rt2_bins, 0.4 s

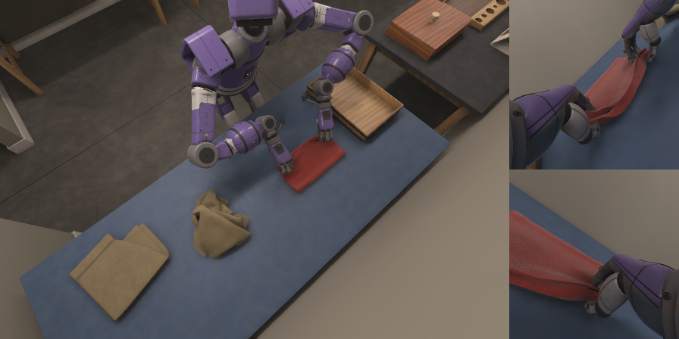R 422 -114 20, 22 -3 -97, 96 -14 22, 27, tips 15 27 124, 21 69 125, 4 69 125, -13 68 122. L 419 113 20, 20 -11 -97, -84 49 -22, 9, tips 16 -41 120, 21 -64 124, 4 -67 124, -12 -67 122. Base. Camera 699 -482 1059, -31 22 -92, 64 77 -3

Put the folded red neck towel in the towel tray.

0 129 128 128 127 118 128 255 131 151 118 127 113 123 128 119 125 128 125 128 129 127 128 123 120 128 255 128 127 129 128 130 128 128 130 127 128 132 128 128 128 128
